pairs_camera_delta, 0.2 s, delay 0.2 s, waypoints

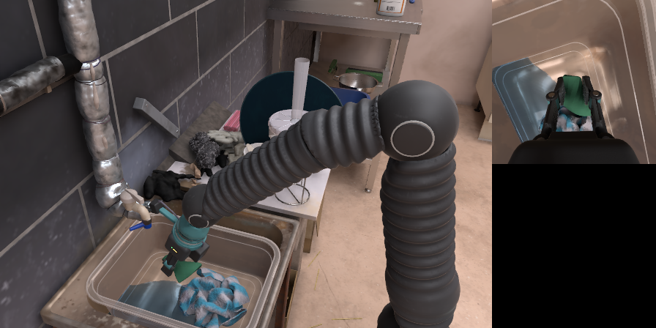R -160 220 902, -36 62 70, 55 -46 69, 28. Camera 1261, 2 -83 -56

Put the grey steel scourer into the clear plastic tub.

position x=-4 y=+6 z=+5 rotation rx=+0.0 ry=-0.2 rz=+0.2 grip=+40
